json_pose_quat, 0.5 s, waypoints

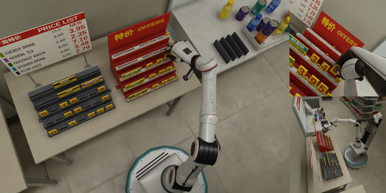R 636 -339 195, 37 2 -93, 93 2 38, 0, tips 26 77 170, 31 97 182, 5 92 183, -13 47 95, -28 47 89. Base. Camera 223 278 1353, 24 -28 -93, -58 -81 9
{"arm": {"position": [0.636, -0.339, 0.195], "rotation": [0.130, 0.687, 0.701, 0.140], "gripper": 0.000, "thumb": [0.026, 0.077, 0.170], "index": [0.031, 0.097, 0.182], "middle": [0.005, 0.092, 0.183], "ring": [-0.013, 0.047, 0.095], "little": [-0.028, 0.047, 0.089]}, "base": [0.000, 0.000, 0.000]}

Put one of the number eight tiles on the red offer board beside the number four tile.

{"arm": {"position": [0.636, -0.339, 0.181], "rotation": [0.131, 0.688, 0.701, 0.139], "thumb": [0.023, 0.085, 0.166], "index": [0.030, 0.086, 0.180], "middle": [0.006, 0.083, 0.180], "ring": [-0.013, 0.046, 0.095], "little": [-0.027, 0.048, 0.089]}}
